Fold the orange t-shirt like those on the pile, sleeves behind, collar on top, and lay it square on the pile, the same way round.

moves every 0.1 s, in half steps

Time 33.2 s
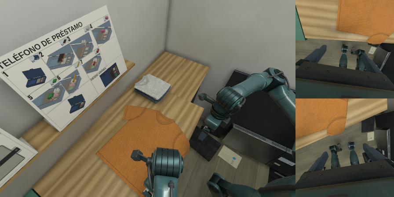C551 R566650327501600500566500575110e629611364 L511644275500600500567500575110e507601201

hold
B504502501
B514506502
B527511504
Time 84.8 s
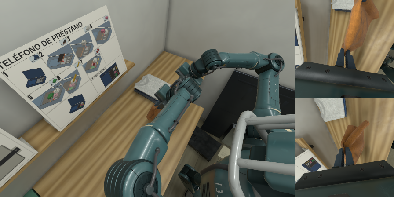C551 R531634373448585512570550449007e631604380 L511634346463587534570550449006e493578263

hold
hold
hold
hold
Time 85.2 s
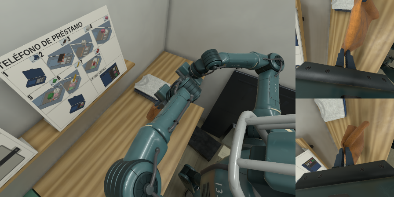C551 R531634373448585512570550449007e631604380 L511634346463587534570550449006e493578263

hold
hold
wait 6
Re495514506
Re488526511
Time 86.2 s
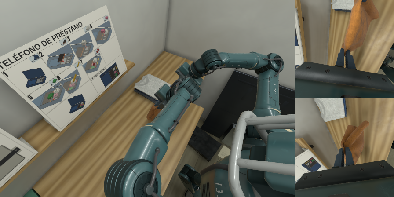C551 R531634373448585512570550449007e631605380 L511634346463587534570550449006e493578263

Re489530512
R500500500e488528511
Re488528511
Re486526509
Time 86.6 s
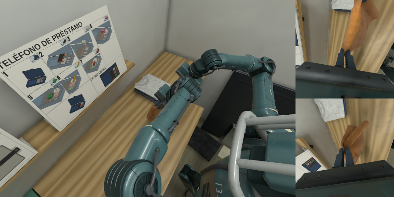C551 R531634373448585512570550449007e628612383 L511634346463587534570550449006e493578263

R500500500e486528509
Re484532509
Re484534509
Re485530508
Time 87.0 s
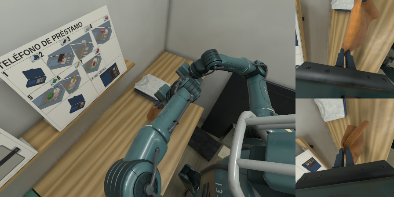C551 R531634373448585512570550449007e625619385 L511634346463587534570550449006e493578263

Re481528507
Re478532507
Re476538508
Re473538506 Le501498499
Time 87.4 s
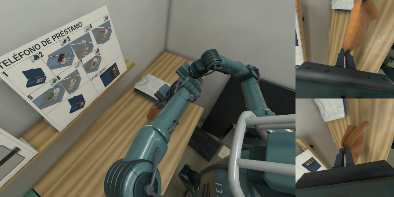C551 R531634373448585512570550449007e620626386 L511634346463587534570550449006e493578263

Re475538504
Re468542503
Re463546502
Re460546499
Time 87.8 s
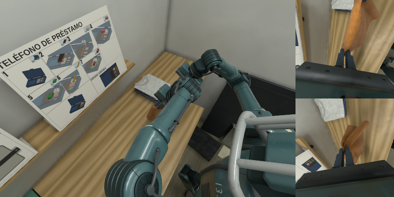C551 R531634373448585512570550449007e613635387 L511634346463587534570550449006e493578263

R499500501500500500500e457546497
Re459540495
R497500503503500503500 L497502503503500503500
R496500504505500507500 L495500506506500508500
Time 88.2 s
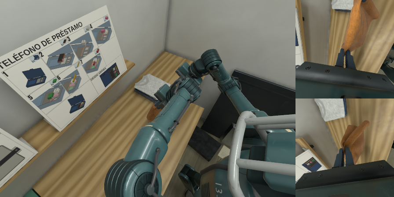C551 R530634374448584512570551450007e606643386 L510634346462586534570551450006e493578263

R492500509509500514500 L491500508509500514500
R487502512514500518500 L488502511514500518500
R484504515515500522500 L484502512517500520500
R483502517518500524500 L482502514517500523500
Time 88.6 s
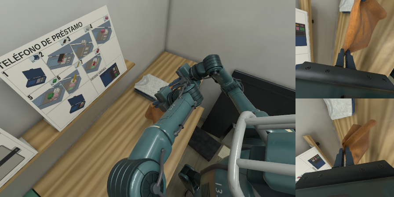C551 R528635376437575520562564455007e611646385 L508634348452577542562564455006e495576262

R483500517520500526500 L483502517518500524500
R483500517517500526500 L483502517520500526500e526486507
R484502515518500524500 L484500515520500526500
R485502516520500526500 L482500514518500524500
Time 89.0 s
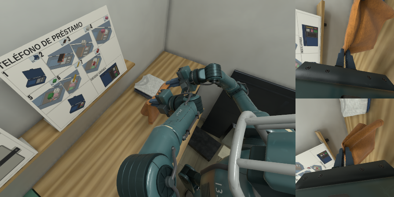C551 R524635380424558529548580465007e620651382 L504635352438559552548581465006e500574264

R485500516518500524500 L482500514518500524500
R484500515517500526500e536516484 L482502514518498524500
R484500515517502526500 L482502514518498524500
R487500515518502524500 L485500514518500524500
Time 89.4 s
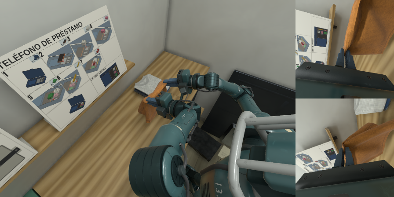C551 R520635383415538536531592477007e628655379 L500635355429539558532592477006e505575268

R487500515520500526500 L484500512520500526500e511516526
R488500513518500524500 L484500512518500524500e497528527
R489500512515500522500 L488500513515500522500e489534525
R491498510514500518500 L489500509514500518500e487534521
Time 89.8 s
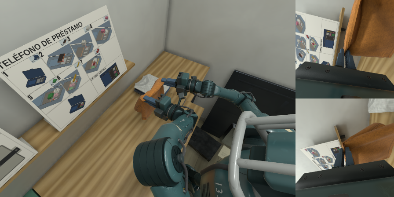C551 R517635386410517540514599490007e632662374 L497635358424517562514599490006e505580274

R493500507511500512500 L493500505509500514500e488524513
R496500504506500508500 L496500502505500507500e491516508
L499498501503500503500e495508503
hold
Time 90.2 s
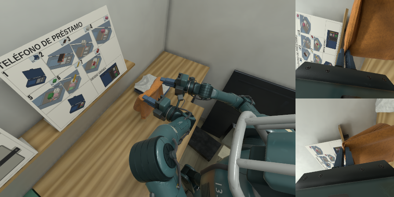C551 R516635387409509540507600495007e632666372 L496635358423509563508600495006e503584275

L500500500
hold
hold
hold
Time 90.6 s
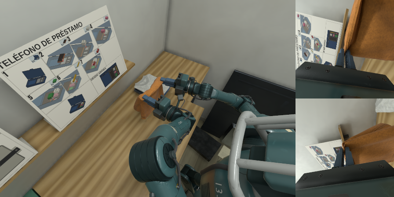C551 R516635387409509540508600495007e632666372 L496635358423509563507600495006e503584275

hold
hold
hold
hold
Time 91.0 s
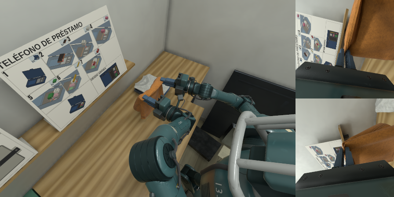C551 R516635387409509540508600495007e632666372 L496635358423509563508600495006e503584275

hold
hold
hold
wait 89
B500499500
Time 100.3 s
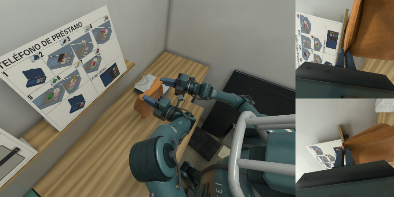C551 R516635387409509540508600495007e632666372 L496635358423509563508600495006e503584275

B500495500
B502490500
B504484500
B505479500
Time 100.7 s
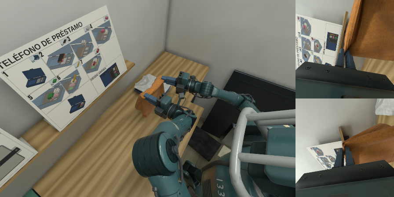C551 R518635391409509540508600495007e634666376 L497635362423509563508600495006e505584279

B505475499
B506472499
B507469500
B507467500
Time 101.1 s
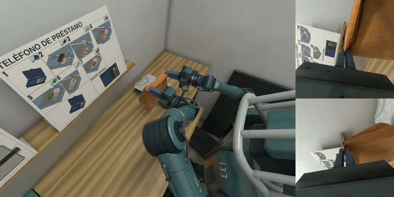C551 R524635402409509540508600495007e640666387 L503635373423509563508600495006e510584291

B507465500
B508464499
B508465499
B507467500
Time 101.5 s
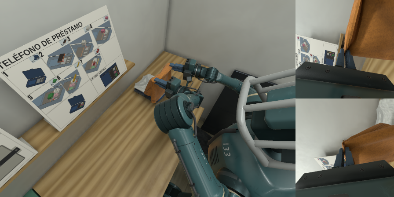C551 R531635417409509540508600495007e647666401 L511635388423509563507600495006e517584305

B506469500
B506473500
B505476499
B504480499
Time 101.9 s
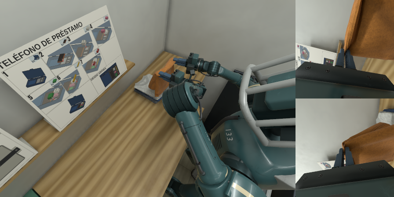C551 R537635429409509540508600495007e653666413 L516635400423509563508600495006e523584317

B503485500
B502491500
B501496500
hold
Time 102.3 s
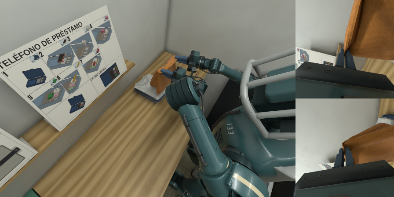C551 R539635433409509540508600495007e655666417 L519635404423509563507600495006e526584321

hold
hold
hold
hold
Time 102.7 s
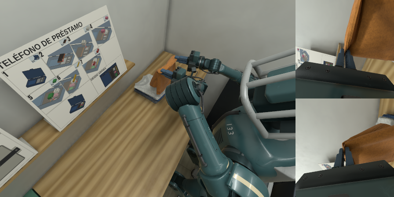C551 R539635433409509540508600495007e655666417 L519635404423509563507600495006e525584321

hold
hold
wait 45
R496500502 L496500502
R492500506 L492500506e485514502
